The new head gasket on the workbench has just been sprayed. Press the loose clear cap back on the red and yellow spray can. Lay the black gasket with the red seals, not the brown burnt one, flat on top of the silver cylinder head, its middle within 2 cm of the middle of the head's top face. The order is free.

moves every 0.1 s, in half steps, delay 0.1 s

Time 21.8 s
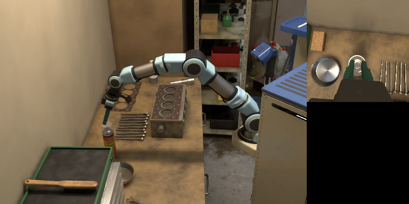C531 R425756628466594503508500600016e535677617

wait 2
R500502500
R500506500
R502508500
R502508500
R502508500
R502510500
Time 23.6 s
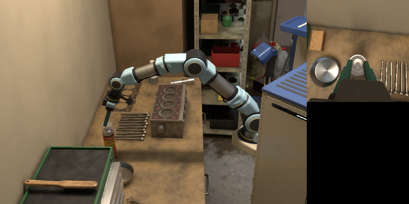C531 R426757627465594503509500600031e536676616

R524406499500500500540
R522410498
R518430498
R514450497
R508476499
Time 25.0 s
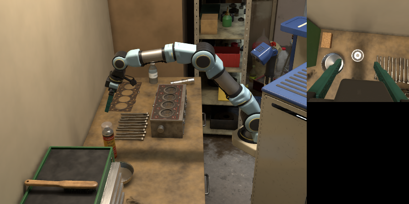C531 R433732627466594503509500600080e544669616

hold
hold
hold
hold
hold
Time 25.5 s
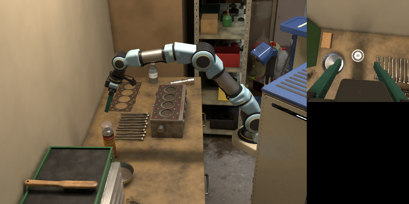C531 R433732627466594503509500600080e544669616

hold
hold
hold
hold
hold
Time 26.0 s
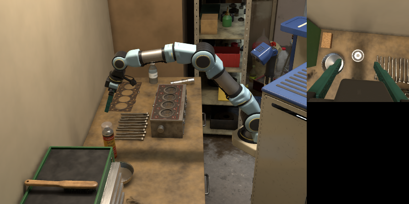C531 R433732627466594503509500600080e544669616

done
